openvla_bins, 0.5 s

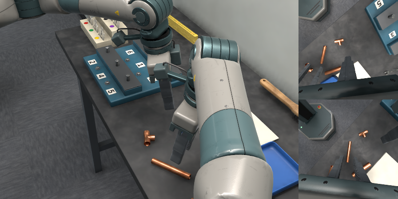R 70 112 757, -15 69 70, 50 -56 66, 36. L 49 10 854, 18 75 64, 4 -65 76, 0. Camera 664, -1 -76 -65

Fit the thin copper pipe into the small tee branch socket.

128 128 128 128 128 128 71 104 139 121 128 124 125 70
